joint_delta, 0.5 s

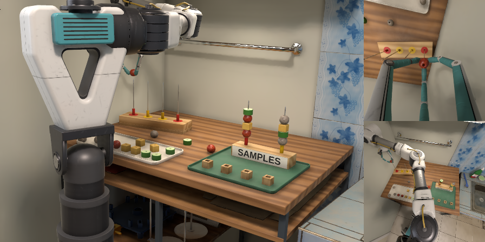R joints 95 55 -79 72 87 -102 16, 650 -498 224, 0 0 -100, 100 1 0, 24, tips 0 -20 199, 16 9 199, -16 8 198. Torso joints 327. Base. Camera -958 381 501, 79 -56 -26, -57 -82 2

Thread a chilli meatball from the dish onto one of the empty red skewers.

R487499499494496514494485t500506499i493494498m505494498
